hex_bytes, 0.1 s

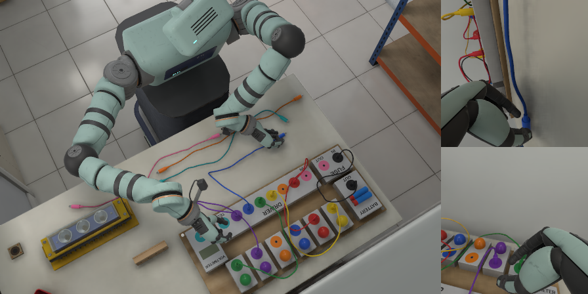R 2 1193 267, 59 78 22, 34 0 -94, 10, tips 13 23 105, 13 55 105, 6 36 63. L 170 1324 595, 68 62 39, -53 6 84, 10, tips 13 -23 104, 13 -56 105, 5 -37 63. Base. Camera 2180, -1 92 39, 100 1 0

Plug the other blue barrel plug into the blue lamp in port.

800800800800800800DE1800800800800800800800800800818802812800800800DE4800800800800800800800800800800800800
